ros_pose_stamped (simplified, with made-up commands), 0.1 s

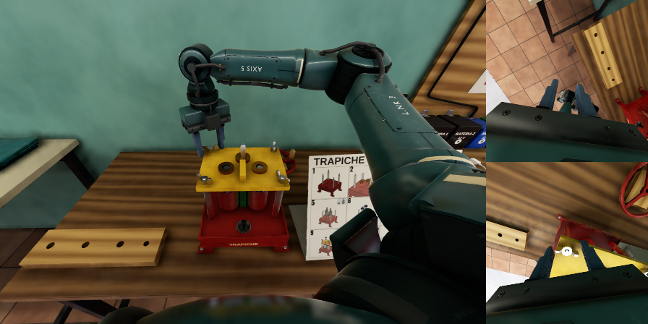R 492 -181 261, 0 -1 -100, 4 -100 1, 52. L 334 342 356, 25 8 -96, 34 -94 1, 34. Base. Head -32 40. Camera 101 -45 544, 66 -40 -64, -53 -85 0
right_pose: {position: {x: 0.4917, y: -0.1807, z: 0.2612}, orientation: {x: 1.000, y: 0.018, z: 0.000, w: 0.003}}
right_gripper: {position: 0.0520}
left_pose: {position: {x: 0.3336, y: 0.3419, z: 0.3556}, orientation: {x: -0.976, y: -0.172, z: -0.132, w: 0.019}}
left_gripper: {position: 0.0340}
base: {forward: 0.0000, left: 0.0000, turn_left: 0.000}
head: {pan: -0.553, tilt: 0.692}

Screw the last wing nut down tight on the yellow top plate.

right_pose: {position: {x: 0.4915, y: -0.1806, z: 0.2600}, orientation: {x: 0.973, y: 0.232, z: -0.004, w: 0.000}}
right_gripper: {position: 0.0519}
left_pose: {position: {x: 0.3338, y: 0.3419, z: 0.3553}, orientation: {x: -0.976, y: -0.172, z: -0.132, w: 0.019}}
